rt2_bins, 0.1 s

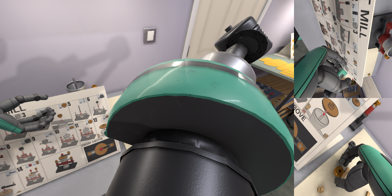R 221 -453 32, 1 0 -100, 89 -45 1, 35, tips 15 21 124, 24 72 125, 7 72 125, -10 41 66, -21 39 59. L 419 -286 283, -27 -95 -17, 1 -18 98, 30, tips 15 -24 124, 21 -69 126, 4 -69 125, -12 -70 122, -28 -72 109. Base. Head -73 38. Camera 44 -83 564, 20 -76 -62, -96 -29 4

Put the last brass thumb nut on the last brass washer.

0 128 128 127 128 128 128 160 128 128 128 128 128 128 128 128 128 128 128 128 128 128 128 128 128 128 128 128 128 176 128 128 128 128 128 128 128 128 128 128 128 128 128 128 128 128 128 128 128 128
